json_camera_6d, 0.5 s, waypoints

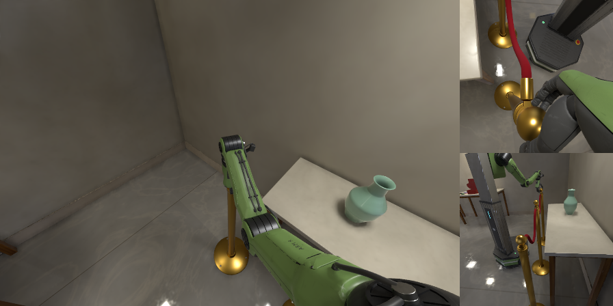R 11 114 772, -8 19 98, 7 98 -19, 58, tips 14 10 125, 24 83 125, 6 83 125, -10 40 66. Base. Camera 1547, 0 -74 -67
{"arm": {"position": [0.011, 0.114, 0.772], "rotation": [0.995, -0.051, 0.087, 0.067, 0.980, -0.188], "gripper": 0.058, "thumb": [0.014, 0.010, 0.125], "index": [0.024, 0.083, 0.125], "middle": [0.006, 0.083, 0.125], "ring": [-0.010, 0.040, 0.066]}, "base": [0.000, 0.000, 0.000]}

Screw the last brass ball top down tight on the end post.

{"arm": {"position": [0.012, 0.113, 0.772], "rotation": [0.995, -0.049, 0.082, 0.063, 0.980, -0.189], "gripper": 0.043, "thumb": [0.015, 0.017, 0.125], "index": [0.024, 0.074, 0.125], "middle": [0.006, 0.074, 0.125], "ring": [-0.010, 0.040, 0.066]}, "base": [0.000, 0.000, 0.000]}
